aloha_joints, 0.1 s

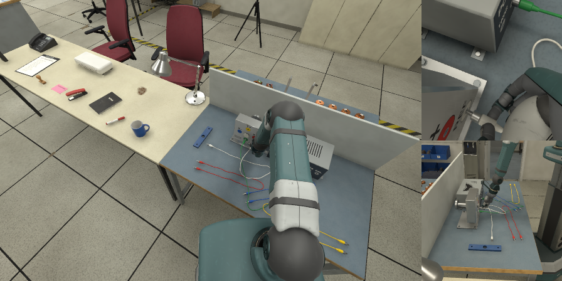R joints 9 75 87 -3 132, 649 -75 65, 72 34 -61, -38 -54 -75, 1, tips 18 34 106, 19 55 108, 7 46 62. Torso joints 867. Base. Camera 13 172 1010, 59 -1 -81, -1 -100 0
[0.152, 1.316, 1.518, -0.045, 2.308, 0.02, 0.018, 0.034, 0.106, 0.019, 0.055, 0.108, 0.007, 0.046, 0.062, 0.867, 0.000, 0.000, 0.000]

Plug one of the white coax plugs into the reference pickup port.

[0.157, 1.320, 1.507, -0.039, 2.304, 0.00, 0.018, 0.039, 0.103, 0.021, 0.045, 0.102, 0.007, 0.046, 0.062, 0.867, 0.000, 0.000, 0.000]
